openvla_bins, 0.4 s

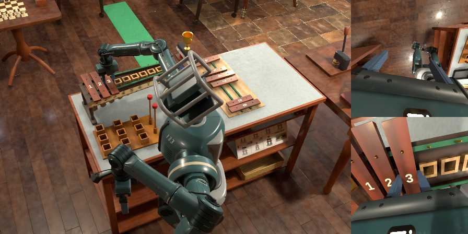R -369 -196 2124, -3 70 72, 89 -31 33, 39. L -170 265 1303, -2 70 71, -8 -71 70, 110. Base. Camera 1577, 2 -70 -71

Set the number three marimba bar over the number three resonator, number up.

128 128 128 128 128 128 126 128 128 128 128 128 128 255 128 128 128
